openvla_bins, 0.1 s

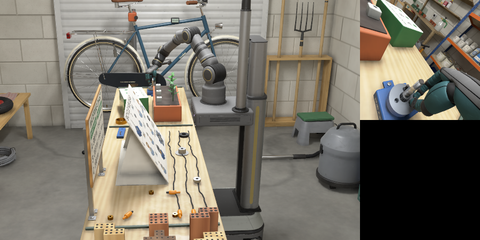R -176 -224 2656, 2 98 20, -82 13 -56, 0, tips 13 32 104, 14 47 105, 5 37 56. Base. Camera 766, 0 -94 -34

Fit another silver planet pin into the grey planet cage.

128 128 128 128 128 128 0 128 128 128 128 128 128 128 128 128 128 128 128
